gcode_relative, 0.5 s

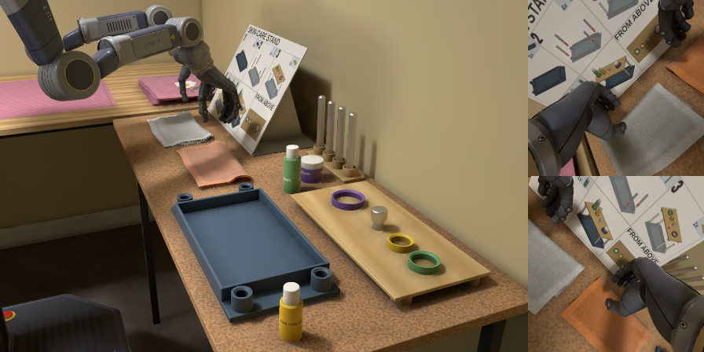R 534 -57 97, -15 -3 -99, 97 21 -15, 35, tips 15 22 124, 21 71 125, 4 71 125, -13 72 122, -28 74 109. L 534 137 96, -14 3 -99, -97 20 15, 34, tips 15 -22 124, 21 -71 125, 4 -71 125, -13 -72 122, -28 -74 109. Base. Camera 166 -1312 521, 34 85 -41, 93 -37 -1

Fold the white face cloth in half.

T1 G91 G1 X2.6 Y90.8 Z0.5 A0.5 B-3.1 C1.3 S35.0
T2 G91 G1 X-4.1 Y91.1 Z1.2 A-0.8 B-3.1 C1.7 S33.9
